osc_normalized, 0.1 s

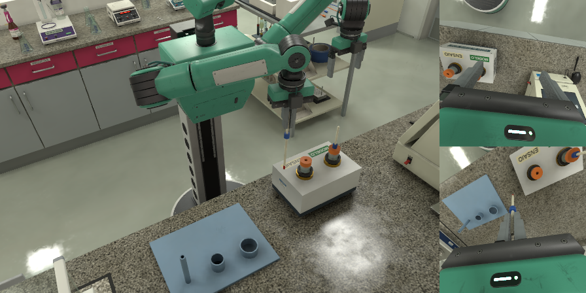R 591 13 391, -1 -1 -100, 23 97 -1, 6. L 399 375 368, 0 0 -100, 0 100 0, 110. Base. Camera 1246 -459 981, -71 29 -64, 42 90 -7

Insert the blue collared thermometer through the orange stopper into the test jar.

[-0.036, 0.146, -0.011, 0.000, 0.000, 0.000, 0.89, 0.000, 0.000, 0.000, 0.000, 0.000, 0.000, -1.00, 0.000, 0.000, 0.000]
